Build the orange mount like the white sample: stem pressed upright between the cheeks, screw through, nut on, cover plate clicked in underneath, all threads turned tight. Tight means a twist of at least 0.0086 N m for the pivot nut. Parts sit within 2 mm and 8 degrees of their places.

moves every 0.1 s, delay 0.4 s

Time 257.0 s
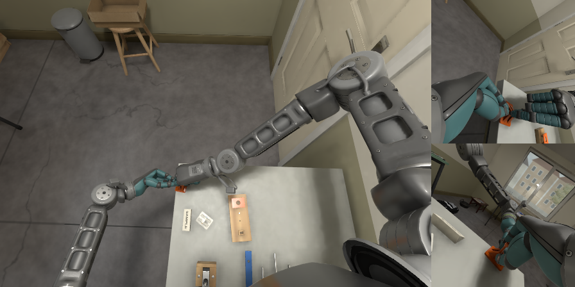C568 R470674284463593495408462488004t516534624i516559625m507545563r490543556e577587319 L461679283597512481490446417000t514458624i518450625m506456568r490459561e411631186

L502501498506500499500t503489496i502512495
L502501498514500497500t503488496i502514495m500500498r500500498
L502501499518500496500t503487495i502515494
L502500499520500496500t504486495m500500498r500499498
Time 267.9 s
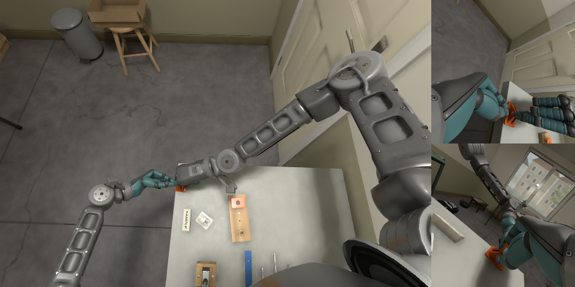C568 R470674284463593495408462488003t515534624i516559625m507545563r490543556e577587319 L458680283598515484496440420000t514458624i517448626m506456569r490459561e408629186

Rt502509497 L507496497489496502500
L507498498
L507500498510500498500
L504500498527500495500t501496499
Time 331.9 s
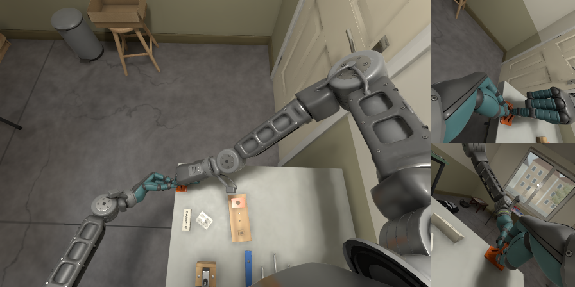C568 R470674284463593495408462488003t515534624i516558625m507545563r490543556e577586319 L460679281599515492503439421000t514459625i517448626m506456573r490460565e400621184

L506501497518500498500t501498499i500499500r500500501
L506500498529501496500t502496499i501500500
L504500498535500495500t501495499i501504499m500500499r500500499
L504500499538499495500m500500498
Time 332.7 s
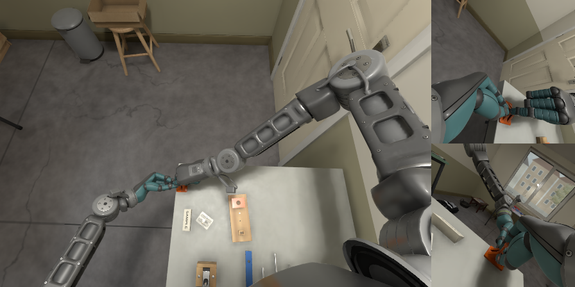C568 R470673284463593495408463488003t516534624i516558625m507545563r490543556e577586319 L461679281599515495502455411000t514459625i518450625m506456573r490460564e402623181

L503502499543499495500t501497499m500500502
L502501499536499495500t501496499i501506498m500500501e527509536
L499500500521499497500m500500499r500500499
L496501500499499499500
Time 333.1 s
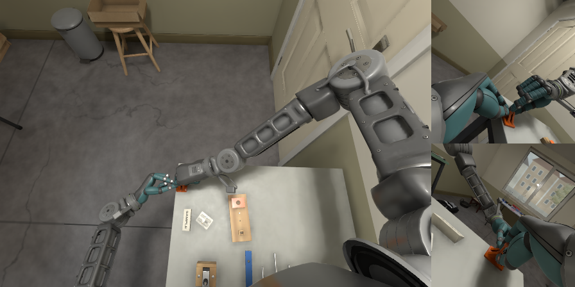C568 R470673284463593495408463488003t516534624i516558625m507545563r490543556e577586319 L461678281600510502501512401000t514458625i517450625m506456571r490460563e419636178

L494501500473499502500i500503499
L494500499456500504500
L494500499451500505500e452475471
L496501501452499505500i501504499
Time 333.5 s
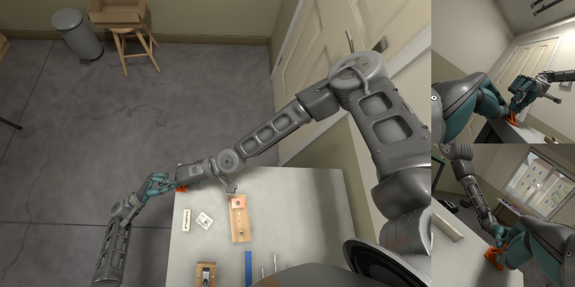C568 R470674284463593495408463488003t516534624i516558625m507545563r490543556e577587319 L461679281600503505502550413000t515459625i517449625m506456571r490460563e430641189

L497502502454499505500
L498502501460499504500
L498501500477499502500
Lm500500501r500500501
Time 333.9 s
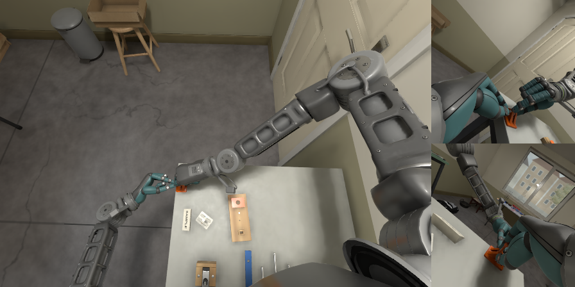C568 R470674284463593495408462488002t516534624i516558625m507545563r490543556e577587319 L459679282599512499501482402000t514459625i516448626m506456571r490460563e412632178

L501501499499500500500
Lt500496499i500504499
L500500500
Lt501496499
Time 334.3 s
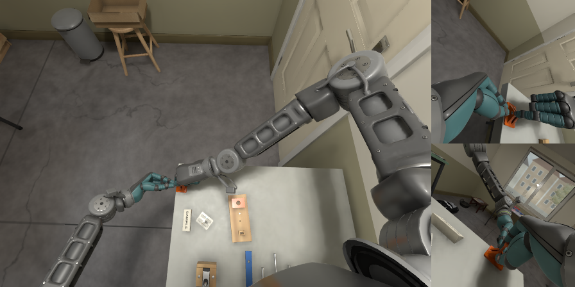C568 R470674284463593495408462488003t517534624i516558625m507545563r490543556e577587319 L458680282599515495503448414000t514459625i517448626m506456571r490460563e402623181

Li501503499
Lt501497498
hold
Lt501497499i500501500
Lm500500501r500500501
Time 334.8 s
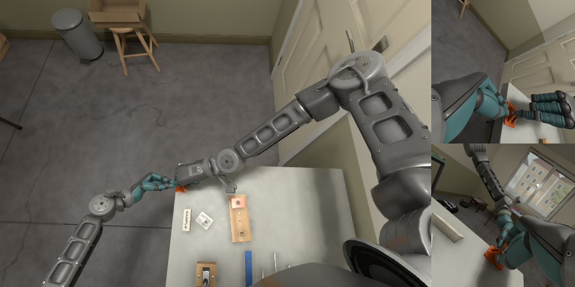C568 R470674284463593495408462488002t517534624i516559625m507545563r490543556e577587319 L458680282599515495503448414000t514459625i516448626m506456572r490460564e402623182

Lt501495499i500501500
Li501503499m500500499r500500499
hold
L502500499497500500500
L506498498490499501500i500503499m500500499
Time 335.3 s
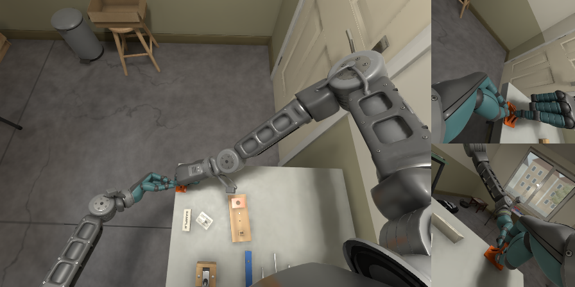C568 R470674284463593495408462488002t517534624i516559625m507545563r490543556e577587319 L458680282599515495503448414000t515459625i517448626m506456573r490460565e402623182

L509497497487498501500r500499499
L510498498491498501500
L512500498501500500500
Rt502516495i504478490 L508501498514500498500
L505501498524500497500i500504499
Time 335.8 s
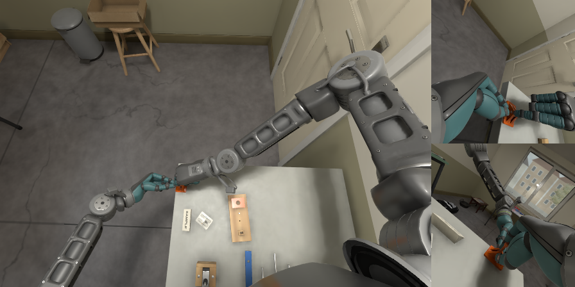C568 R470674284463593495408462488002t517534624i516559625m507545563r490543556e577587319 L459679281599515495505441420000t515459625i517448626m506456571r490460563e399621183

L504501498530500498500t500496499
L504501498533500498500i501505498
L503502498534499497500e538527492
L503502498535499497500
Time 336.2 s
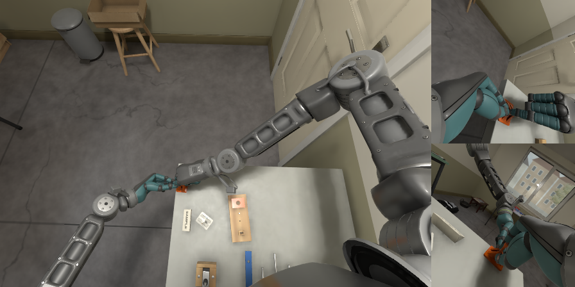C568 R470674284463593495408463488003t517534624i516558625m507545563r490543556e577586319 L462679281599515496505444417000t515459625i517449625m506456571r490459562e401622181

L503502499536499497500t500494499i500504499
L504502499537500497500
L504502498538500497500
L502502499533499497500t500497499i500504499
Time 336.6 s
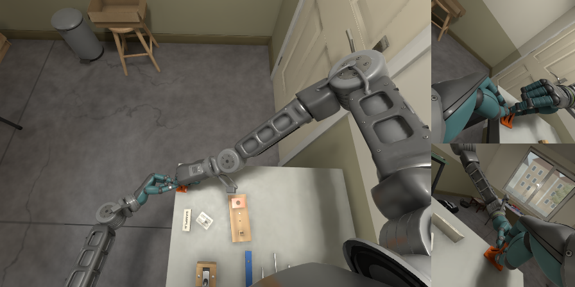C568 R470674284463593495408463488003t517534624i516558625m507545563r490543556e577586319 L462679281599512502504486401000t515459625i517449625m506456571r490459562e414633175

L499502499519499498500m500500501r500501501
L496501500500500500500
L495501500477500502500m500500501e480494475
Rt501516495 L496500499460500504500t500496499r500500501
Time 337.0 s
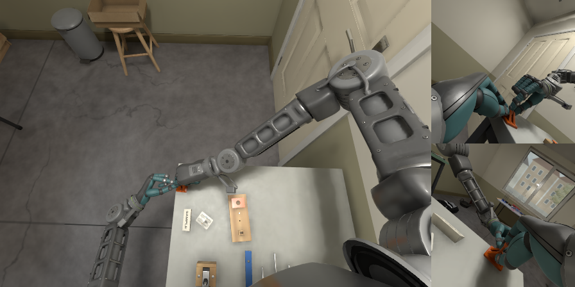C568 R470674284463593495408463488003t517534624i516558625m507545563r490543556e577586319 L462679281600505507504538407000t515458625i517447626m506456571r490459562e429641183

L498500498453500504500i501504499
L500499500452500504500
L501499501455500503500
L500500501458499503500t500496499e453464513
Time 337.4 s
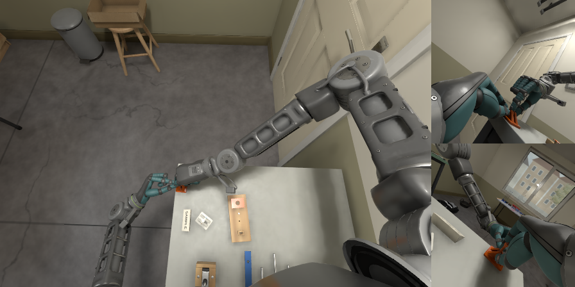C568 R470674284463593495408463488003t517534624i516558625m507545563r490543556e576587319 L461679281600504507505539408000t515459625i516447626m506456571r490460563e428641184

L501500500464499503500i500503499
L501500500472500502500
L505501499484500501500t501497498
L507501499496500500500m500500501
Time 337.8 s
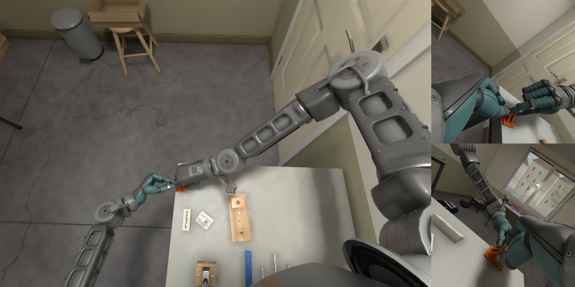C568 R470674284463593495408462488003t516534624i516558625m507545563r490543556e577587319 L460679281599513500504473404000t515459625i517448626m506456572r490460564e410630176

L507500498511500499500i500501500r500500501
L506500499522500498500t501495499i501503499r500500499
L505501499529500497500m500500499
L504501499532500497500t501495499m500500498
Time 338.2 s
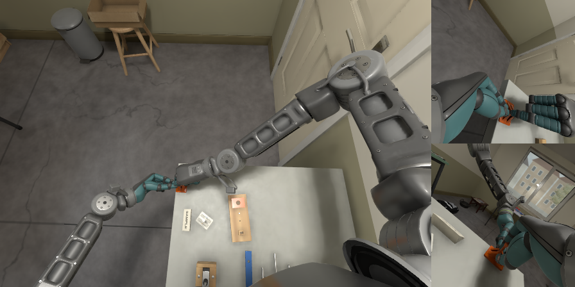C568 R470674284463593495408462488003t516534624i516558625m507545563r490543556e577587319 L461679281599515495506437422000t514460625i517449625m506456572r490460564e398620183

L504501499534499497500t500494499i500505499
L504501499535499497500
L504501499536499497500
L504501499537499497500t500498499i500499500m500500501e537520517
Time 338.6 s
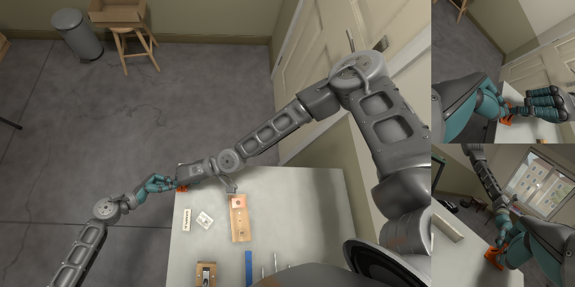C568 R470674284463593495408463488003t515534624i516558625m507545563r490543556e577586319 L461679281599514498505459409000t515460625i517450625m506456572r490460563e405626178

L504501499538500496500m500500502r500500502e533515528
L503501500536500497500t501494498i501505498
L500501500524499498500m500501500r500499500
Rt504517495 L497501499507499499500t500497499i500499500m500501500e509502510
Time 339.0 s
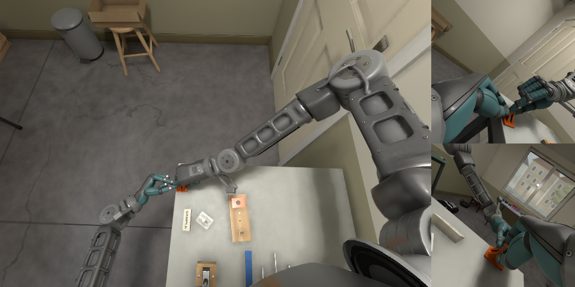C568 R470674284463593495408463488003t515534624i516558625m507545563r490543556e577586319 L461679281599510505504507400000t515459625i517451625m506456571r490460563e421637176

L495502499484500501500m500500501r500500501
L496502499464500503500
L498501498454500503500
L499499499452499503500m500500501
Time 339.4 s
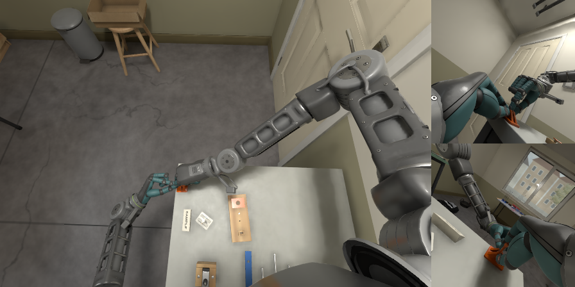C568 R470674285463593495408463488003t515534624i516558625m507545563r490543556e577586319 L462678281600503508505551414000t516460625i517451625m506457572r490459564e431642188

L500499501454499503500t500496499
L500499501457499503500
L501500500462500503500
L502500500469500502500r500500501
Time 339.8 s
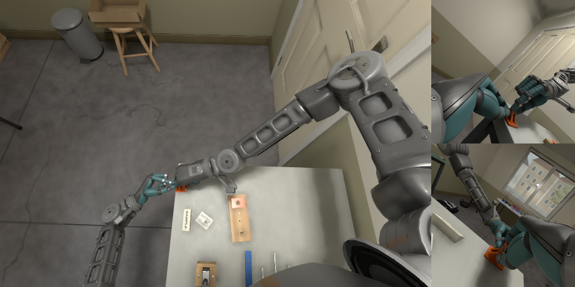C568 R470674284463593495408462488002t515534624i516558625m507545563r490543556e577587319 L460679281600509504503511401000t515461625i517450625m506457573r490459565e423639178

L504500500481499501500
L507500499
L507500499506500500500t501492498i500505498m500500499r500500499
L506500500519501498500i500503499m500500498r500500498
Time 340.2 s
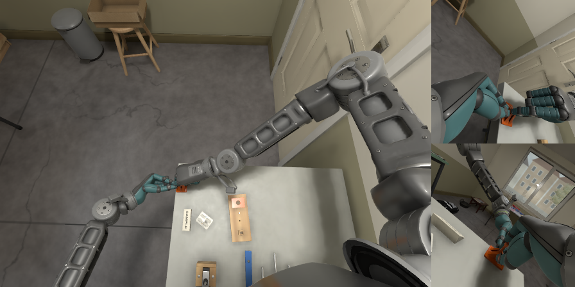C568 R470674284463593495408462488002t515534624i516559625m507545563r490543556e577587319 L460679281599515496505446416000t514461625i517450625m506457574r490459565e403624180

L504500499527500497500r500500497
Rt505517494i504479491 L503501498531499497500m500500498
L503501499534499497500
L503501499535500497500r500500499
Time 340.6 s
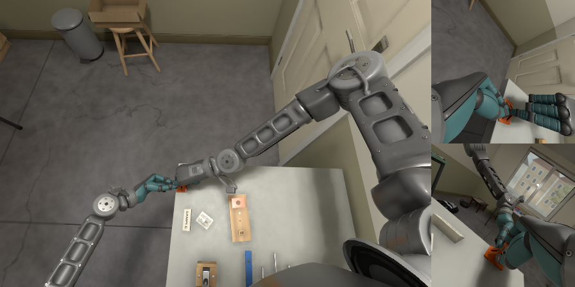C568 R470674284463593495408463488003t515534624i516558625m507545563r490543556e577587319 L462679281599516496506440420000t513461625i517452624m506457574r490459566e402623180

L503501499536500497500m500500499
L503501499536499497500e535520515
L504501499526499497500
L504501499512499498500t502495499i500498501m500500501r500500501
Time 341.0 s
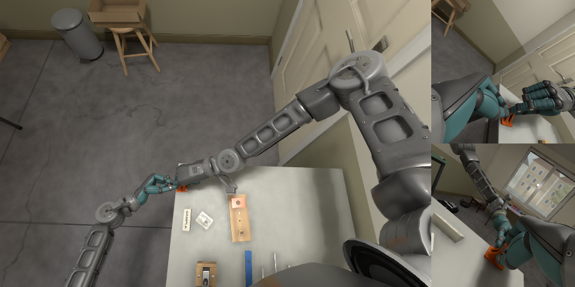C568 R470674284463593495408463488003t515534624i516558625m507545563r490543556e577586319 L462679281599512502504485401000t513462626i517452625m506457571r490459563e418636175

Lm500500502r500500502
Lm500500503
Lr500500502
L503501500512499499500
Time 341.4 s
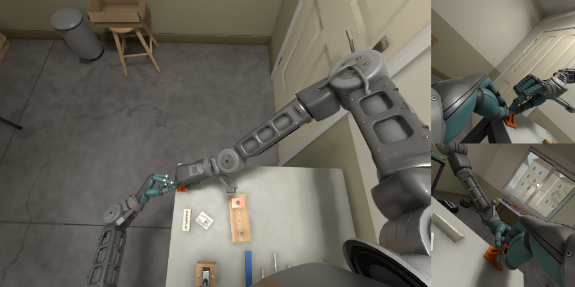C568 R470674284463593495408463488003t515533624i516558625m507545563r490543556e577586319 L462678281600507506504525403000t513461625i517451625m506457570r490459563e428641179

L503501500526500498500t501496499
L501501500525499497500i500501500
L497501501513499498500t500494498i501506498m500500499r500500499
L496501500491500501500t499496499i500502500
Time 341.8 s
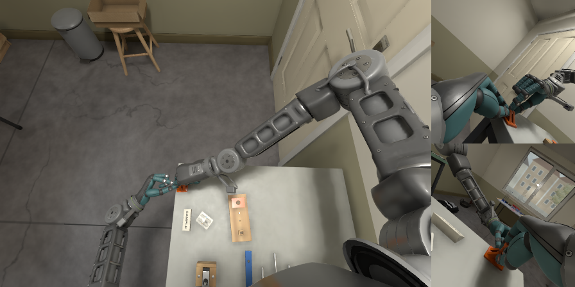C568 R470674284463593495408463488003t515533624i516558625m507545563r490543556e577586319 L462679281600507506504526404000t514460625i517450625m506457573r490459565e428641179

L496500499469500502500i500503499
L497500498456500503500i500503499r500500499e464485460
L499500499452500504500
L499499501453499504500i500502499
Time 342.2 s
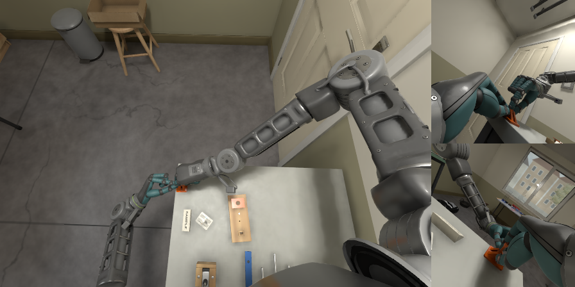C568 R470674285463593495408463488003t516534624i516558625m507545563r490543556e577586319 L461679281600502508505552415000t516458625i517449625m506457573r490459565e433642188

L500499501456499503500r500500501
L501500500460499503500t500496499m500500501
L501500500467500502500t501497499i500501500
L503500500477500501500i500500501r500500501
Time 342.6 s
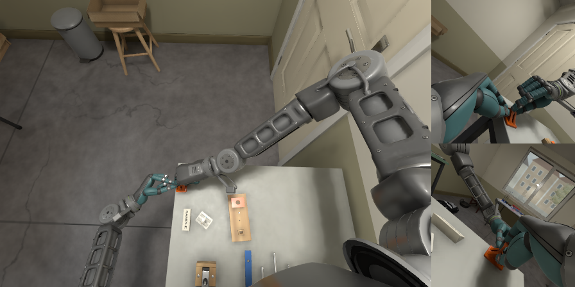C568 R470674284463593495408462488003t516534624i516558625m507545563r490543556e577586319 L460679281599511503503498400000t514460625i517449626m506457572r490459564e420637176

L507500500489500501500m500500501
L507501499502500500500t501493498i501506498m500499500
L506500499515500498500m500500498r500500499e510509490
L504500498525500498500r500500498
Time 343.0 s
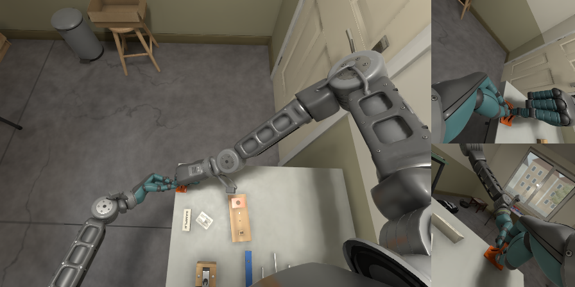C568 R470674284463593495408462488003t516534624i516558625m507545563r490543556e577587319 L460679281599515495505441419000t515461626i517449625m506457573r490459565e402623181

L504501498531499497500m500500498
L504501499533499497500r500500498
L504502499534499497500t501496499i500498501m500500501r500501500
L504502498535500497500t501492498i501504499m500500501r500500501
